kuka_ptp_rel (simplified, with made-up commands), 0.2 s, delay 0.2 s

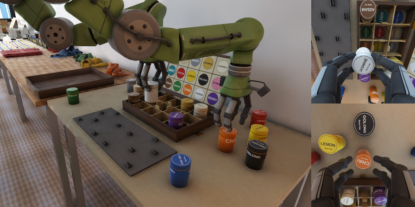R joints 18 15 26 54 142 115 -55, 546 -348 881, 0 0 -100, -100 2 0, 49, tips 19 -33 147, 18 32 147, -18 32 147, -18 -33 146. L joints -32 19 9 81 125 141 -24, 476 -49 935, -1 1 -100, 100 -2 -1, 34, tips 19 26 146, 18 -24 146, -18 -24 146, -18 25 146. Torso joints 828. Base. Camera -14 -642 1189, 60 70 -39, 76 -65 1

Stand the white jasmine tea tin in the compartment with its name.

R: PTP_REL {A1 -0.08, A2 -0.09, A3 0.08, A4 0.08, A5 -0.08, A6 0.08, A7 0.03}
R: GRIP(49.2)
L: PTP_REL {A1 -0.92, A2 2.34, A3 -1.80, A4 -2.81, A5 2.73, A6 -4.02, A7 3.63}
L: GRIP(19.2)
